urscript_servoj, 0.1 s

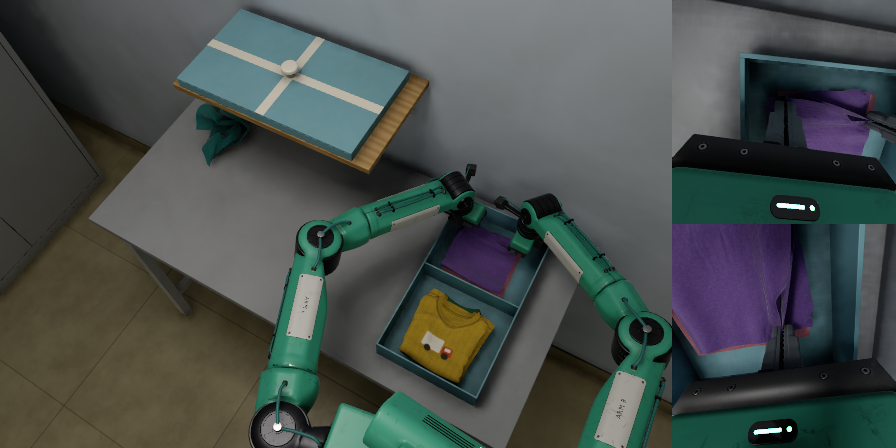R joints 88 13 -102 56 100 -73 -39, 754 -70 39, 2 11 -99, 99 -17 0, 2. L joints 86 16 -99 58 93 -63 -151, 789 66 47, 21 -20 -96, -26 -96 14, 2. Torso joints 585. Base. Camera -51 5 1452, 44 24 -86, 36 -93 -8
servoj([1.5302, 0.2282, -1.7879, 0.9698, 1.7405, -1.2718, -0.6847]) # right
rq_move(250) # right
servoj([1.5080, 0.2734, -1.7336, 1.0165, 1.6146, -1.0927, -2.6440]) # left
rq_move(250) # left
set_torso([0.585])
set_base([0.000, 0.000, 0.0000])

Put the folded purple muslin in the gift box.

servoj([1.5312, 0.2212, -1.7907, 0.9618, 1.7392, -1.2789, -0.6847]) # right
rq_move(217) # right
servoj([1.5053, 0.2786, -1.7289, 1.0199, 1.6191, -1.0902, -2.6471]) # left
rq_move(218) # left
